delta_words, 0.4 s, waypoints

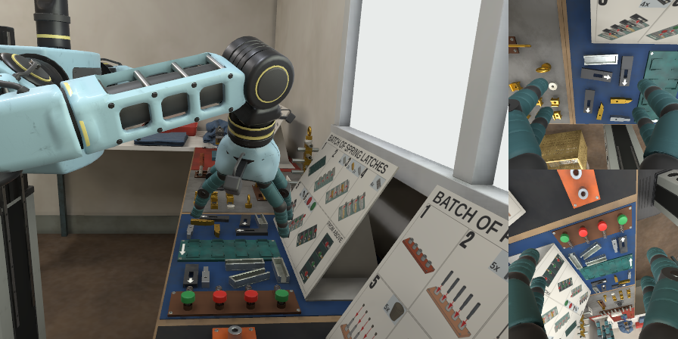R -8 202 568, -5 92 40, -98 -12 17, 112, tips 19 -66 131, 19 66 131, -19 66 131, -19 -66 131. L 25 230 1091, 0 100 0, 10 0 -99, 96, tips 19 56 131, 19 -56 131, -19 -56 131, -19 56 131. Base. Camera 419, 1 24 97, 100 -4 0

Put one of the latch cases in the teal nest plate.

R right 40 down 30 away 110 tipnear 3 ccw 64 tipright 20t500500500i500500500 L away 1 tipaway 0 close 1t500500500i500500500m500500500r500501499 B500500500
